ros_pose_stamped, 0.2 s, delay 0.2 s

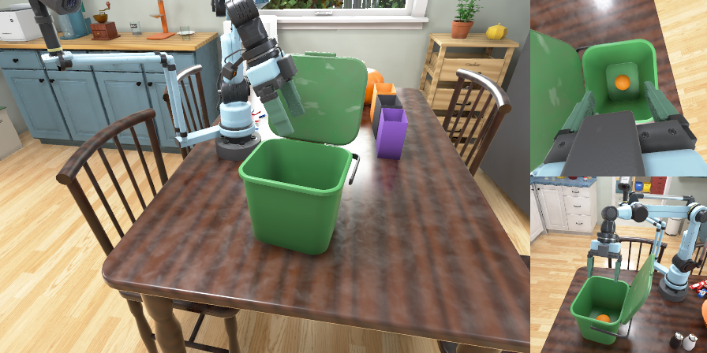R 417 -100 1032, 33 26 -91, 61 -79 0, 86. Camera 901 -479 1296, -70 46 -54, 56 83 -3
pose: {position: {x: 0.4174, y: -0.0996, z: 1.0324}, orientation: {x: -0.923, y: -0.317, z: -0.204, w: 0.071}}
gripper: {position: 0.0858}

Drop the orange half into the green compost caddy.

pose: {position: {x: 0.4173, y: -0.0996, z: 1.0344}, orientation: {x: -0.923, y: -0.317, z: -0.205, w: 0.070}}
